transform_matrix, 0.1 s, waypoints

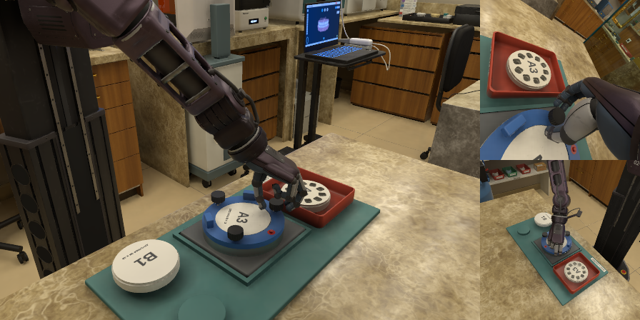R 543 -143 64, -1 -2 -100, 89 46 -2, 32, tips 13 17 104, 20 62 105, 5 62 105, -8 34 55, -17 33 50. Base. Camera 699 -678 427, -34 82 -45, 92 39 0
matrix: -0.463 0.886 -0.013 0.543 0.886 0.463 -0.016 -0.143 -0.009 -0.019 -1.000 0.064; gripper: 0.032; thumb: 0.013 0.017 0.104; index: 0.020 0.062 0.105; middle: 0.005 0.062 0.105; ring: -0.008 0.034 0.055; little: -0.017 0.033 0.050
base: 0.000 0.000 0.000

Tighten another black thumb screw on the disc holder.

matrix: -0.498 0.867 -0.002 0.544 0.867 0.498 -0.008 -0.144 -0.007 -0.006 -1.000 0.065; index: 0.020 0.061 0.105
